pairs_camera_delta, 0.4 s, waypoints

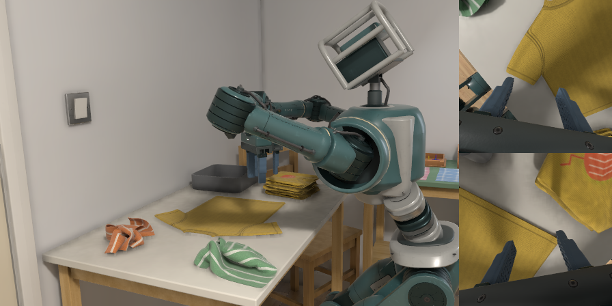R 124 64 1527, 3 98 19, 96 -8 26, 61. L 76 65 1263, 3 98 18, -36 -16 92, 64. Base. Camera 1237, -4 -98 -19

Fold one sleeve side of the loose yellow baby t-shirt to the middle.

R: position x=+15 y=+17 z=-18 rotation rx=+0.2 ry=+15.7 rz=+3.2 grip=-14 | L: position x=+20 y=+34 z=-5 rotation rx=-0.6 ry=-15.6 rz=-3.4 grip=-13 | base forward=+0 left=+0 turn_left=+0.0
